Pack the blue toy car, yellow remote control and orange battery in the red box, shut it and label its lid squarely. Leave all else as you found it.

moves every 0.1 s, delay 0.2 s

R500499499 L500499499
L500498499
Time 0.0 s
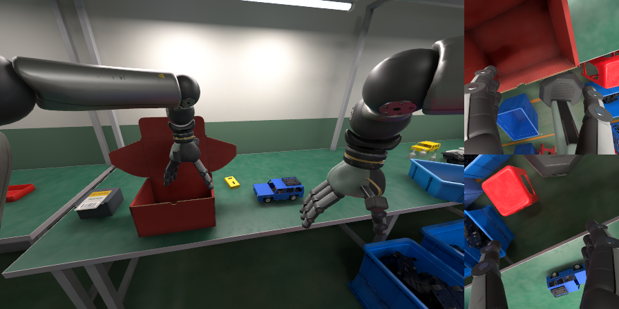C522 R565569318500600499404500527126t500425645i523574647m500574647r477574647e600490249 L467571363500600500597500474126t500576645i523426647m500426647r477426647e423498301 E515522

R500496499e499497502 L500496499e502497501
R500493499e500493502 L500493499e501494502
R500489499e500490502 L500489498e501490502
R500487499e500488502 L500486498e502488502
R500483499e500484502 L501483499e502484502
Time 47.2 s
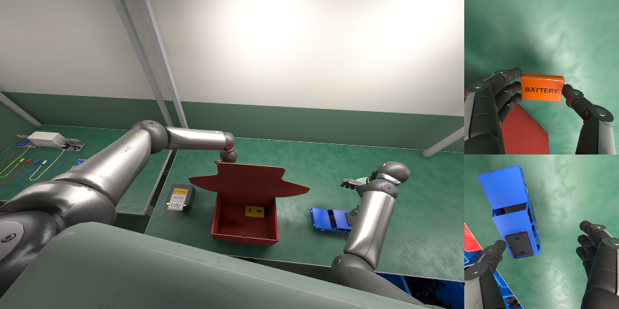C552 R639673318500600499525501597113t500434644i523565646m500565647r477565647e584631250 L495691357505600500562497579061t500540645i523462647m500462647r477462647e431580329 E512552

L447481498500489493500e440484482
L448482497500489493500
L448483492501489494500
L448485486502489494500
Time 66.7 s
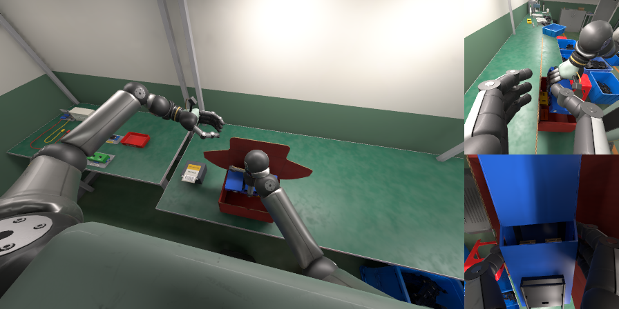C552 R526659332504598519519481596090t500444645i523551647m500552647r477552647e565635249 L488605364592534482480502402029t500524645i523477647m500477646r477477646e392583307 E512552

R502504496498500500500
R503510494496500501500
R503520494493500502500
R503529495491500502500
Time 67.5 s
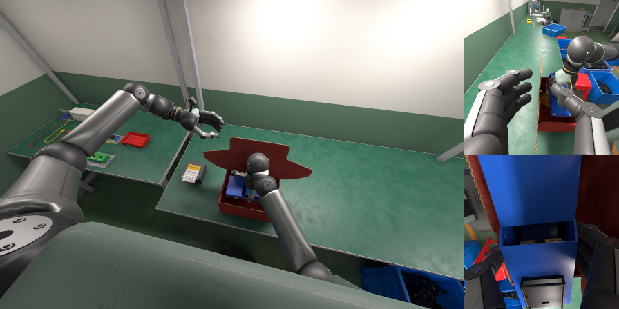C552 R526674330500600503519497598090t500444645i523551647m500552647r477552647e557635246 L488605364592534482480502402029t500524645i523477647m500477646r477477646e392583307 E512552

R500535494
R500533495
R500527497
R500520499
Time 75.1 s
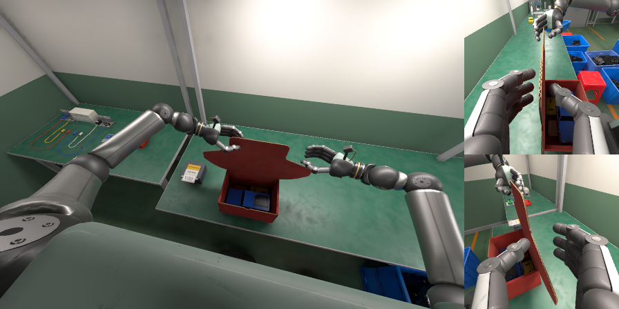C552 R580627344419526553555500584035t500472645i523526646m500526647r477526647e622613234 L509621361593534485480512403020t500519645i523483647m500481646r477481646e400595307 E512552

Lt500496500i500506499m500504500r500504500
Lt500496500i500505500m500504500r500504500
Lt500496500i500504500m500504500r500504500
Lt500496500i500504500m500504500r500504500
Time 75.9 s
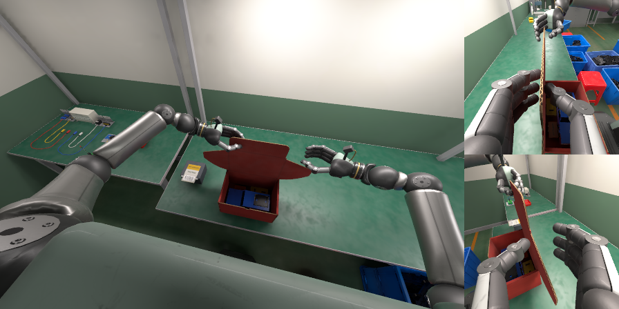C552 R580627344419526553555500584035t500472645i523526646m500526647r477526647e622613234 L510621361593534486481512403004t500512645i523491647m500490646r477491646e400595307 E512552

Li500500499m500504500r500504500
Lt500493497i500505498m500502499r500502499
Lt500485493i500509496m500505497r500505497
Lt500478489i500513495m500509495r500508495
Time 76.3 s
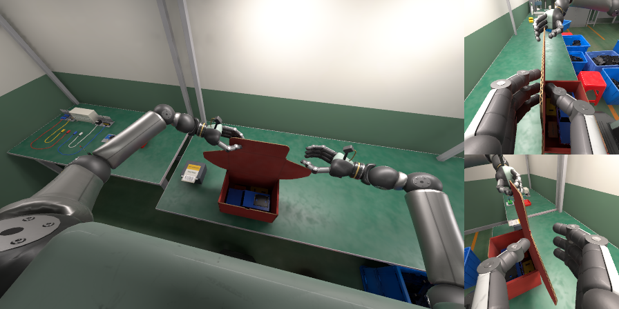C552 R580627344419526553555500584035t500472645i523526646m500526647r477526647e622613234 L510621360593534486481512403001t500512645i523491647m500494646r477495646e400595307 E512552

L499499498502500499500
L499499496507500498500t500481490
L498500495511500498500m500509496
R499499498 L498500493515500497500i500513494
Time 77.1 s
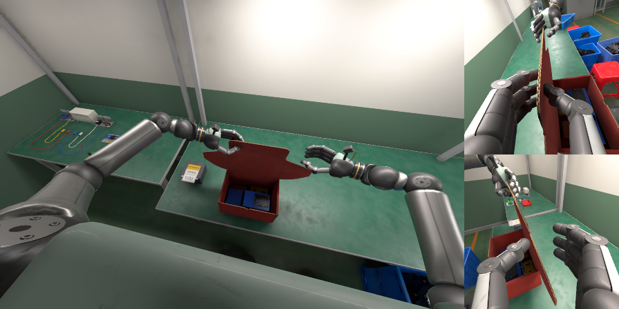C552 R580627344419526553555500584035t500472645i523526646m500526647r477526647e622613234 L509621357595531495482540410000t500509644i523490647m500494646r477498644e394598300 E512552

L498503493519500497500e489500488
L498504493520500497500i500519491r500502499
L498504493520500496500
L498505493519500496500
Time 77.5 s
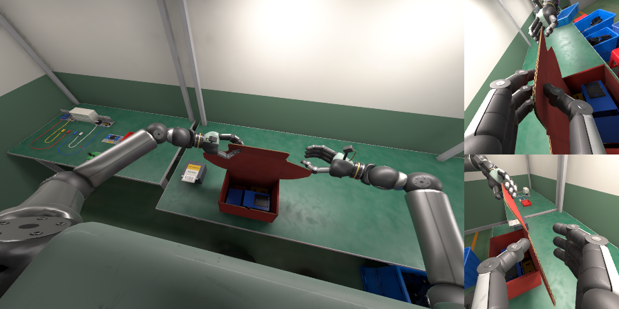C552 R580627344419526553555500584035t500472645i523526646m500526647r477526647e622613234 L509622354596526503485564425000t500509644i523489648m500494646r477499644e389598294 E512552

L498506493520500497500
L497506492520500497500
L497507492519500497500
L498507493520500496500
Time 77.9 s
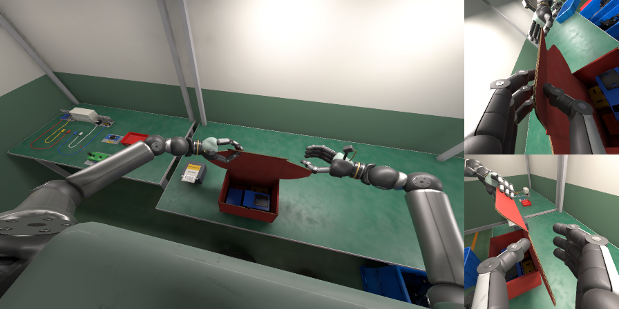C552 R580627344419526553555500584035t500472645i523526646m500526647r477526647e622613234 L508624352598519509489583445000t500509644i523489647m500494646r477498644e386599288 E512552

L498508493520500496500
L498509493520500497500i500520491r500501499
L498509494519500497500
L498509495519500497500
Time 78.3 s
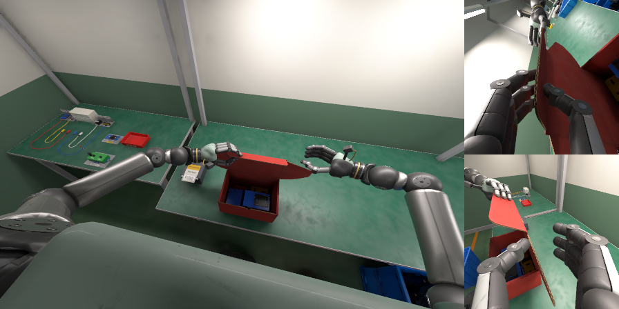C552 R580627344419526553555500584035t500472645i523526646m500526647r477526647e622613234 L508626349599510513494595471000t500509644i523489647m500494646r477498644e384601283 E512552

L498509497519500497500
L498510497520500496500
L499510498520500496500
L499509498519500497500
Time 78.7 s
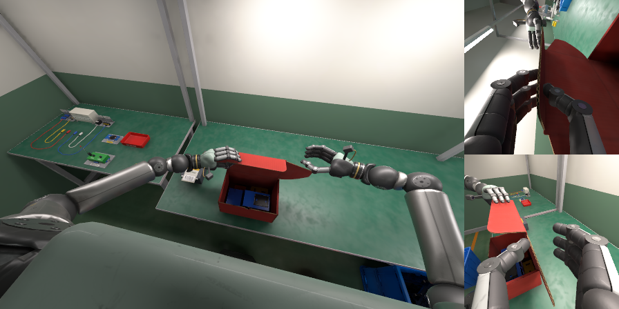C552 R580627344419526553555500584035t500472645i523526646m500526647r477526647e622613234 L507630347599500515500600498000t500509644i523491647m500494646r477496644e385604281 E512552

L499509499519500497500t500482491i500517492m500510495r500504499
L499509499519500496500
L499510500519500496500
L499509501519500497500
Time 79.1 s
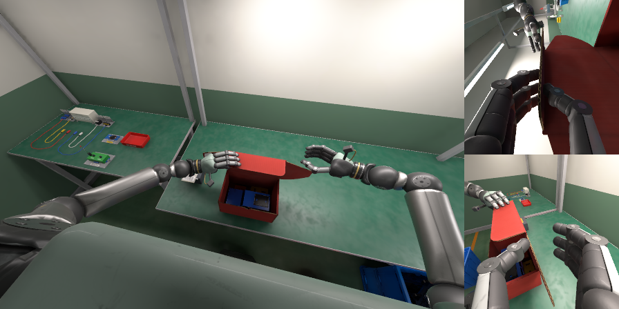C552 R580627344419526553555500584035t500472645i523526646m500526647r477526647e622613234 L507634347599491513506596526000t500509644i523491647m500494646r477496645e388607281 E512552

L499509501519500497500
L499510502519500497500
L500509503519500496500
L500509503519500496500
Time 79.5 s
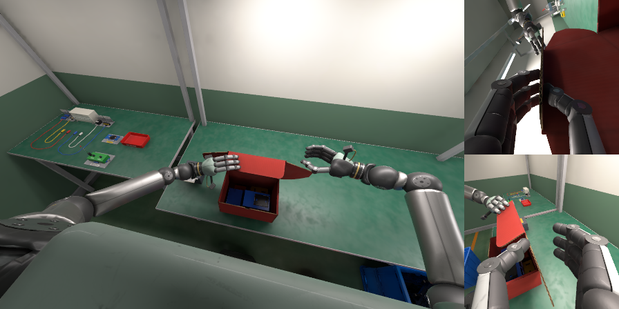C552 R580627344419526553555500584035t500472645i523526646m500526647r477526647e622613234 L507637347598482509510585552000t500509644i523492646m500493646r477495645e392610283 E512552

L500509503518500497500t500483491r500506498
L500508504518500497500
L500508504517500497500
L500507503514500498500r500508497
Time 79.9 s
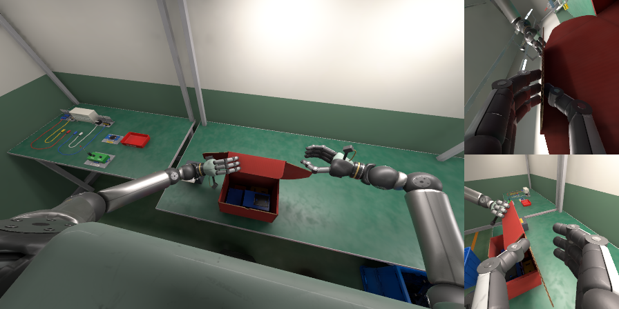C552 R580627344419526553555500584035t500472645i523526646m500526647r477526647e622613234 L507640349597474503515566573000t500509644i523493646m500493646r477494646e398612288 E512552

L500506502510500499500
L499503502505500500500
L499502501
hold
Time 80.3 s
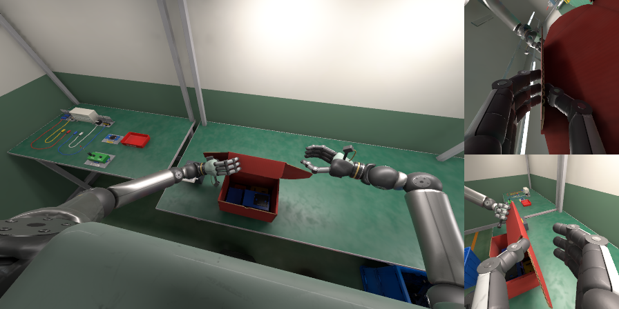C552 R580627344419526553555500584035t500472645i523526646m500526647r477526647e622613235 L508642350596471500517554582000t500509644i523493646m500494646r477495646e401613291 E512552

hold
L499500499496500502500t500489495i500509496m500506497r500504498
L499498498491500503500t500498500i500502500m500501500r500501500
L498497497486500503500t500501500i500499500m500499500r500499500
L499495496483500504500
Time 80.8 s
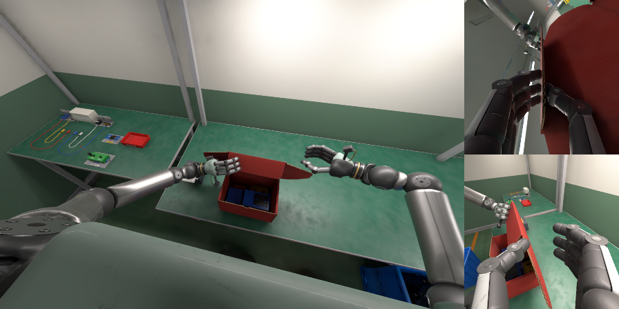C552 R580627344419526553555500584035t500472645i523526646m500526647r477526647e622613234 L507641350596473502516560579000t500510645i523492646m500493646r477494646e400612289 E512552

L499494496481501504500t500501499i500500499m500500499r500500499
L499493496480501504500i500500499m500500499r500499499
L499494497480500504500t500504499i500497499m500497499r500496499e489494493
L499494497481500504500t500508500i500492499m500491500r500489500
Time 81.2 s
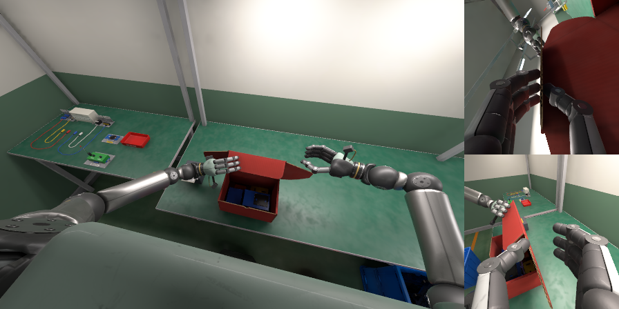C552 R580627344419526553555500584035t500472645i523526646m500526647r477526647e622613234 L507639349598479508512579560002t500511644i523489647m500491646r477492646e395611285 E512552

L499493498481500504500t500512501i500488499m500486500r500487500
L498493498481500504500t500513501i500485499m500484500r500486501
L498493498481500504500t500511501i500487500m500490501r500490501
L497492498481500504500i500490500m500496501
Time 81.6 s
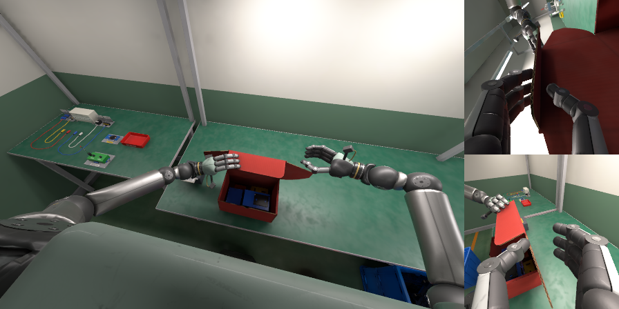C552 R580628344419526553555500584035t500472645i523526646m500526647r477526647e622613234 L507637348599488513507594535025t500521645i523476646m500478646r477480646e390609282 E512552

L497491498482500503500
L496491498482500503500i500501500
L493490500482500504500i500505500
L491490499481500504500i500506501
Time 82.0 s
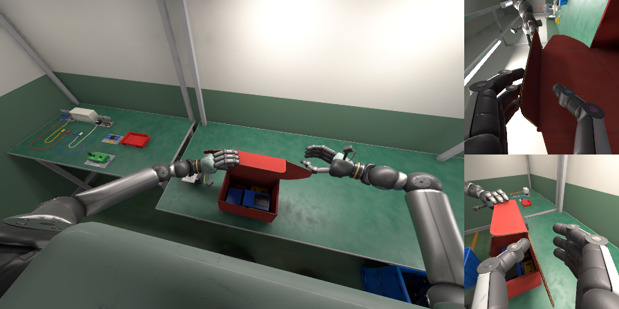C552 R580628344419526553555500584035t500472645i523526646m500526647r477526647e622613234 L506634348599498515501600507036t500527645i523467646m500474647r477474647e386606280 E512552

L488490499481500504500
L486489500482500504500i500503500
L485489501482500504500
L484489500482500503500
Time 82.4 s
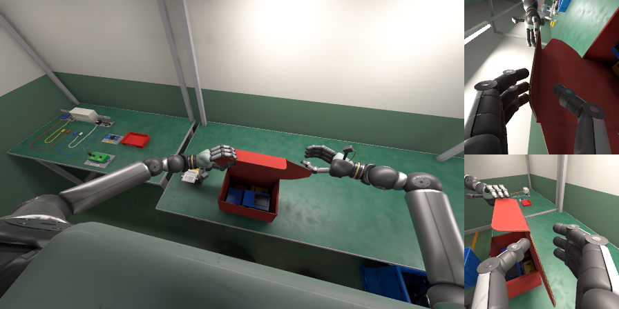C552 R580628344419526553555500584035t500472645i523526646m500526647r477526647e622613234 L501630348599508514495598478036t500528645i523473647m500474647r477474647e381600279 E512552

L483489501481500503500
L483490500481500504500
L482490501482500504500
L481490501482500503500
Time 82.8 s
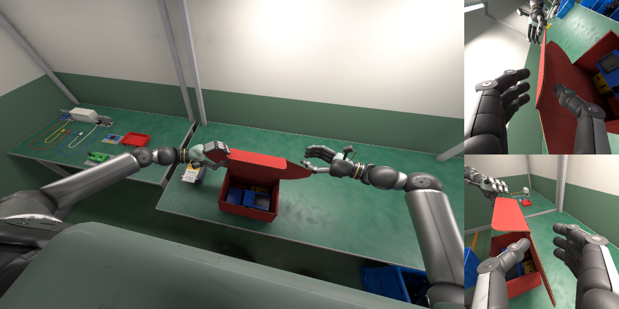C552 R580628344419526553555500584035t500472645i523526646m500526647r477526647e622613234 L494626348598517511490587452036t500528645i523474646m500474647r477474647e377593280 E512552

L483492500482500502500
L486494502482498502500
L491497505482496500500e499496503
L494500509482494499500
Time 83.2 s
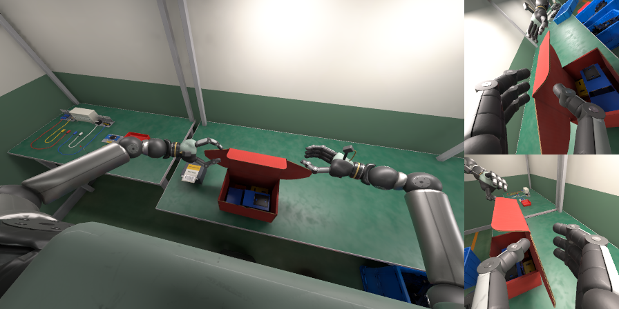C552 R580628344419526553555500584035t500472645i523526646m500526647r477526647e622613234 L487623349597524507488570430036t500528645i523474646m500474647r477474647e374587280 E512552

L495503512482493499500
L496503514482493498500
L496503515483493498500
L496503514483493499500
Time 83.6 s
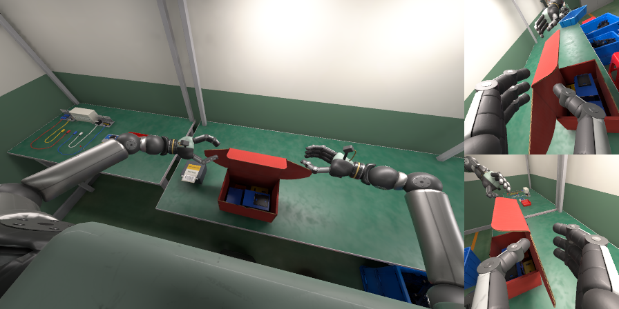C552 R580627344419526553555500584035t500472645i523526646m500526647r477526647e622613234 L484623355597524510497548412036t500528645i523474646m500474647r477474647e375589281 E512552

L495502514483493499500
L494502514483492499500
L495502514483492499500
L495503513483493499500
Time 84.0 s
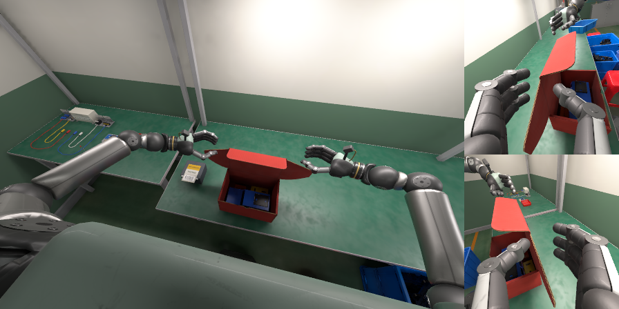C552 R580627344419526553555500584035t500472645i523526646m500526647r477526647e622613234 L482625362596525514508523403036t500528645i523474646m500474647r477474647e378592283 E512552

L496502511486494498500
L496501508490495499500
L498500504494497500500
hold
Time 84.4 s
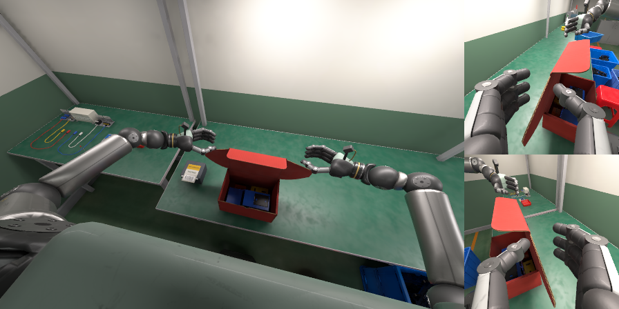C552 R580627344419526553555500584035t500472645i523526646m500526647r477526647e622613234 L480626367595526517517502402036t500528645i523474646m500474647r477474647e380594284 E512552

hold
hold
hold
R500507499500501500500 L500505499501501500500
R500515498500502500500 L501512500501502500500
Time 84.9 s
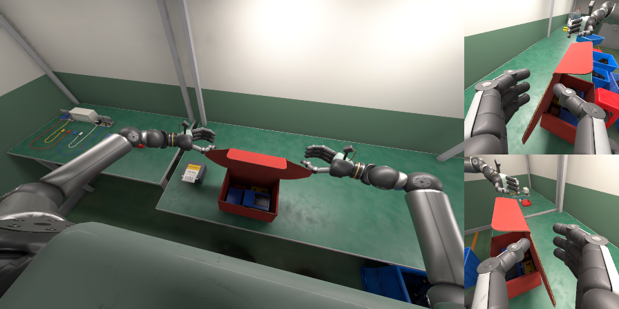C552 R580627344419526553555500584035t500472645i523526646m500526647r477526647e622613234 L480626367595526517518500402036t500528645i523474646m500474647r477474647e380594284 E512552

R500522498500503500500 L502518500500502499500
R500524498500504500500t500501500i500499500m500498500r500498500 L502520500500502499500
R499524498500505500500t500504500i500496500m500495500r500495500 L501521499500500500500
R499523498500506500500 L500520498500498500500t500498500i500501500m500502500r500502500
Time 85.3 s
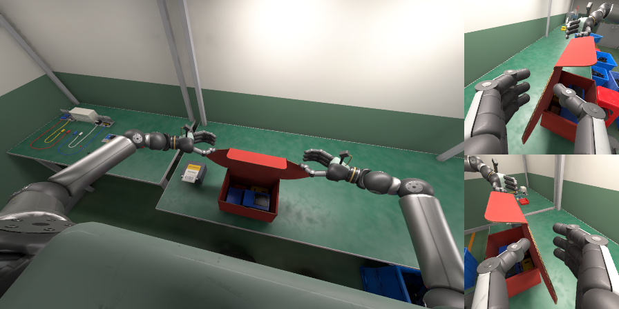C552 R580636344421526556558501581035t500472645i523526646m500525647r477526647e620616231 L481633368596525515515500401036t500528645i523474646m500474647r477474647e383597286 E512552

R500518498500505500500t500504500i500496500m500495500r500495500 L499519498500496500500t500494500i500505500m500506500r500505500
R500512498500504500500t500504500i500496500m500495500r500495500 L499517498501495500500
R500507499t500504500i500496500m500495500r500495500 L500514498501495501500t500494500i500505500m500506500r500505500
R500502499500501500500t500504500i500496500m500495500r500495500 L500510499500497501500t500494500i500505500m500506500r500505500
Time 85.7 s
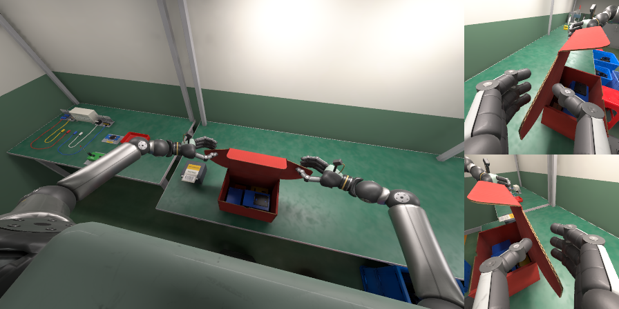C552 R580644344426526562564501577025t500477645i523521646m500520647r477520647e616619227 L481642368595525519520500402028t500524645i523477646m500478647r477478647e384600284 E512552

Rt500504500i500496500m500495500r500495500 L500505499500498500500t500495500i500505500m500506500r500505500
Rt500504500i500496500m500495500r500495500 Lt500495500i500505500m500506500r500505500
Rt500504500i500496500m500495500r500495500 Lt500495500i500505500m500506500r500505500
Rt500504500i500496500m500495500r500495500 Lt500495500i500505500m500506500r500505500
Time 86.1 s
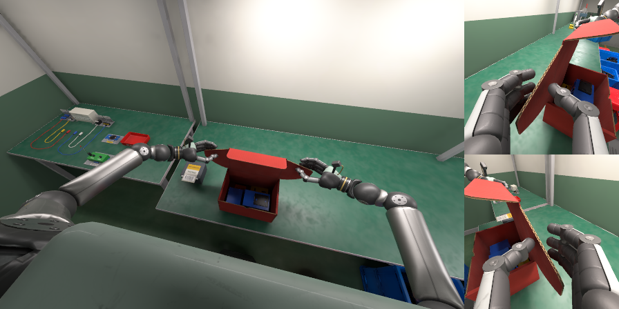C552 R580645344426526562565501576015t500481645i523516646m500514647r477514647e616620227 L481645368594526523523501403015t500518645i523483646m500485647r477483647e385602282 E512552

Rt500504500i500496500m500495500r500495500 Lt500495500i500505500m500506500r500505500
Rt500504500i500496500m500495500r500495500 Lt500495500i500505500m500506500r500505500
Rt500504500i500496500m500495500r500495500 Lt500495500i500505500m500506500r500505500
Rt500499500i500495500m500496500r500495500 Lt500495500i500505500r500503500
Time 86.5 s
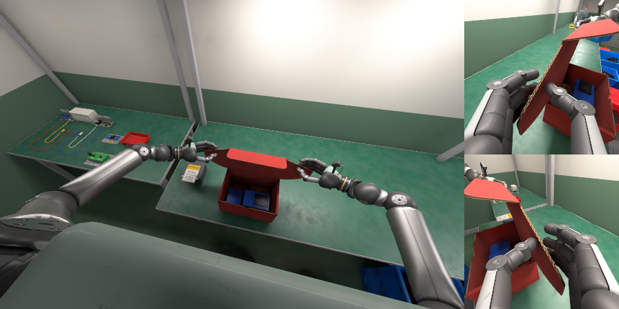C552 R580645344426526562565501576005t500485645i523512646m500508647r477509647e616620227 L481645368594526523523501403003t500513645i523488647m500491647r477488647e385602282 E512552

Ri500495500r500499499 Lt500500499i500505500m500501499r500500499
Ri500495500r500500499 Lt500498499i500502500m500503499r500502499
Rt500503499i500500499r500497499 L501499499t500494497i500501499m500506497r500505498
Rt500507498i500499499m500497499r500495499 L501499499t500490496i500502498m500507497r500507498
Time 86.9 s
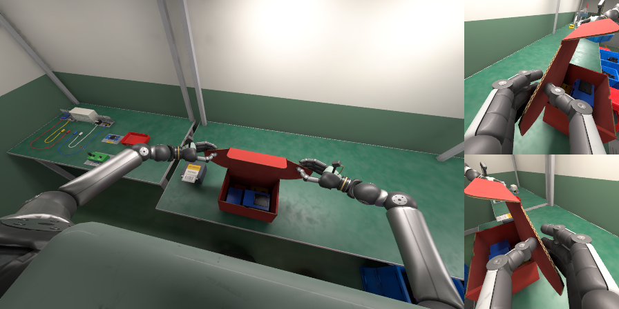C552 R580645344426526562565501576003t500484645i523507647m500505647r477507647e616620227 L481645368594526523523501403001t500512645i523494647m500492648r477489647e384602282 E512552

Rt500511496i500498498m500495497r500493497 Lt500488495i500503498m500508497r500507498
Rt500511496i500497499m500494497r500493497 Lm500508497
Rr500493497
Li500503499
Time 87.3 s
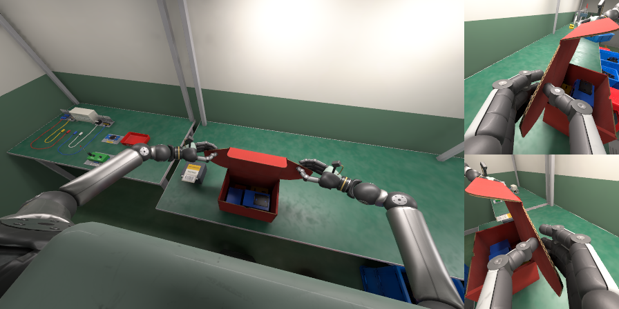C552 R580645344426526562565501576000t500487644i523505645m500504646r477506647e616620227 L481645368594526523523501403000t500510645i523494645m500493647r477491647e385602282 E512552

R499499497500503500500 L500499496500498500500
R497499494500508500500 L500499492500493500500
R495499489500512500500 L500500488500488500500e490502474
R493499485500516501500 L500500484500483500500
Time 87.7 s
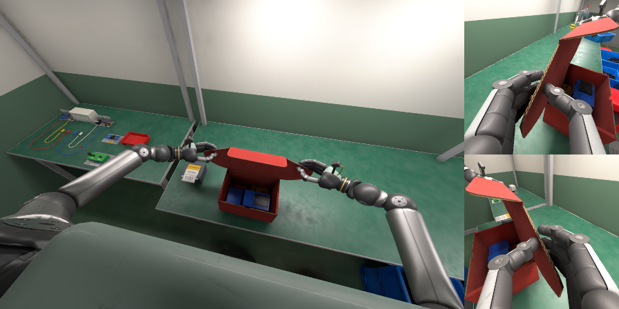C552 R579645342430526566569500573000t500487644i523503645m500504646r477506647e614621222 L481645366593526527528501404000t500510645i523494646m500493647r477491647e383602278 E512552

R491499485501519501500 L500499482500481500500
R490499486500520501500 L502499482500480499500
R489499487500520501500 L504499484500480499500
R489499488500520501500t500507497m500492497r500491497 L505499484500480499500
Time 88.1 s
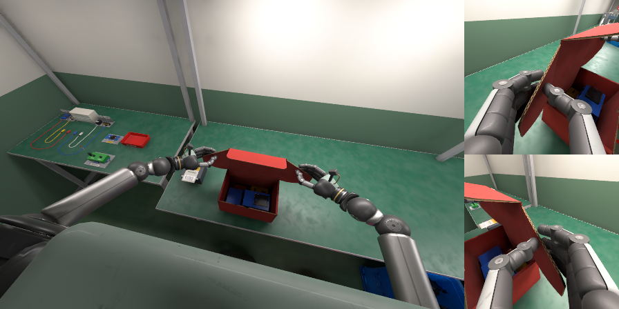C552 R577646338449526582585500553000t500488644i523503645m500505647r477507647e600628206 L481645361583526550552501414000t500509645i523494646m500493648r477490647e379604264 E512552

R487499489500520501500 L506499484500480500500
R486499490500519500500 L507499484500480500500
R484499490500518500500 L509499484500482500500
R482499491501516501500 L512500483500485500500
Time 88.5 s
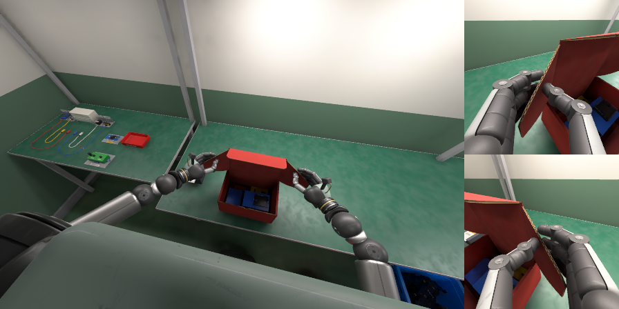C552 R573646333475526593596500526000t500488644i523503645m500505647r477507648e578631193 L483645356565526572574501433000t500509645i523494646m500493648r477490647e384611249 E512552

R480500492501513501500 L514500482500487499500
R478500492500510501500 L517500481500490500500e527519476
R477501493500507500500 L518502482500493500500e525516480
R476502494500506500500 L518503483500494500500t500491496i500505498m500509496
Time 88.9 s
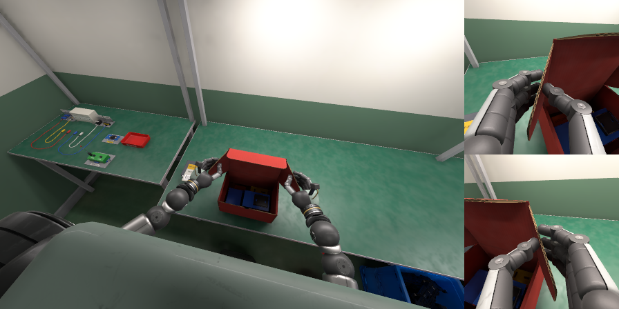C552 R566646330493526596600500507000t500488644i523503645m500505647r477506647e555629187 L488645349550526583586500448000t500509645i523494646m500493647r477492647e395620238 E512552

R477505493500505500500 L517505482500495500500
R480508491500504501500e478489491 L515508481500497500500
R483512489e495491488 L510512481500498501500r500502499
R487515487500501500500i500498500r500496498e504493487 L505514481500499501500
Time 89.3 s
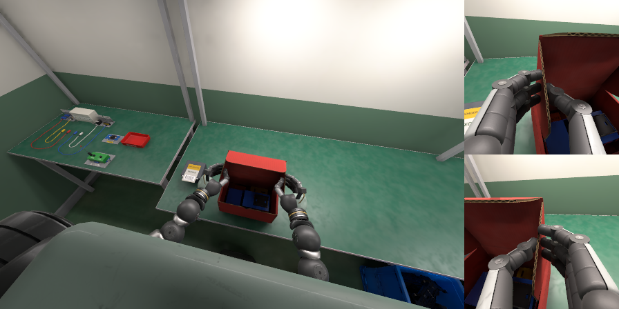C552 R557648327501526597600500499000t500487644i523504645m500504647r477504647e542625183 L494647342544525586589499455000t500510645i523493646m500494647r477494646e405625229 E512552

R491518486 L503517481t500489495i500507497r500499500
R493519487t500510496i500497499r500499499 L501518483m500508497r500502499
R494520488i500495498 L500520484
R495521489i500494497r500501500 L499520486
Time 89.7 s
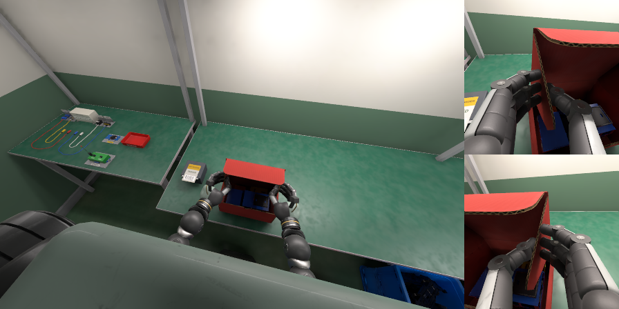C552 R553654321503525597600500497000t500486645i523507646m500504646r477502646e542622178 L494654336542524587590500457000t500511646i523492646m500493647r477494645e407624224 E512552

R497522490 L498522488
R498523491t500509496i500494498m500494497r500497499 L498522490
R499522493499498500500 L498521491
R499518495 L498517494499502501500
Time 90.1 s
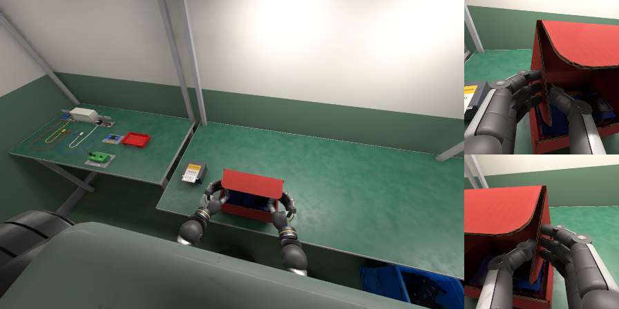C551 R553662315503525597600501497000t500487645i523506645m500504646r477502646e543620175 L492662331542524587590500456000t500511645i523492645m500493647r477495645e406623221 E512552

R500512498 L499512496
R499507500
hold
Li500506499r500503499
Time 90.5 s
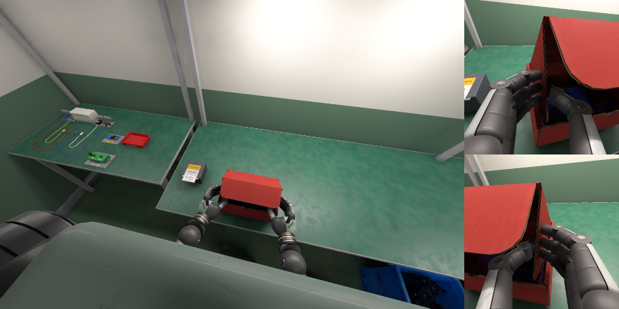C552 R553667313502525597600501498000t500487645i523506645m500504646r477502646e545620174 L491667329543525587590500455000t500511645i523493645m500493647r477495645e406622220 E512552

hold
R499500502t500504498i500497499m500497499r500499499 L502500500t500494497i500503499m500504498r500501499
R499499502t500501500i500499500m500499500r500499500 L502499501t500500499i500500499m500501500r500499500
R500498503t500499500i500501500m500501500r500501500 L501497502t500501500m500499500
R500496503500498499500 L500495502i500499500r500499500
